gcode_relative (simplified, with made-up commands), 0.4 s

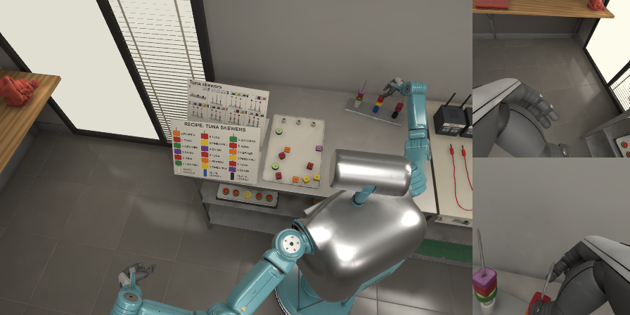R 546 -645 164, 36 27 -89, 61 -79 1, 22, tips 15 21 124, 15 70 126, 6 44 64. L 218 684 340, 37 -64 -67, -52 -74 42, 36, tips 15 -21 125, 21 -72 126, 4 -72 125. Base. Camera -176 470 1433, 49 -19 -85, -45 -89 -6

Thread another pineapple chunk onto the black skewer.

T1 G91 G1 X-1.4 Y19.1 Z66.5 A0.6 B0.0 C1.7 S27.6
T1 M100 (thumb) -0.2 -1.1 0.3
T1 M100 (index) 0.0 2.4 0.0
T1 M100 (middle) 0.0 -0.6 6.0
